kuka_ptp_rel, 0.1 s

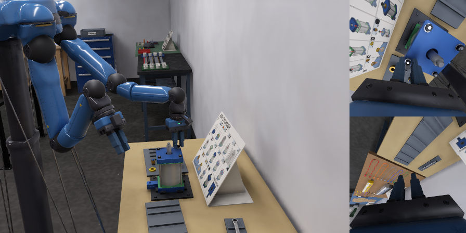R joints 40 4 140 0 -113 -1, 383 -470 332, 39 -33 -86, 64 77 -1, 19. L joints -34 49 44 0 -93 142, 593 -125 191, 0 0 -100, -95 -32 0, 19. Torso joints 845. Base. Camera 504 -1656 843, 5 95 -32, 100 -6 -3

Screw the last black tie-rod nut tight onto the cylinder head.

R: PTP_REL {A1 -0.05, A2 0.01, A3 -0.01, A4 -0.04, A5 0.00, A6 0.02}
L: PTP_REL {A1 0.02, A2 0.03, A3 -0.07, A4 0.01, A5 0.04, A6 -0.02}
L: GRIP(8.9)
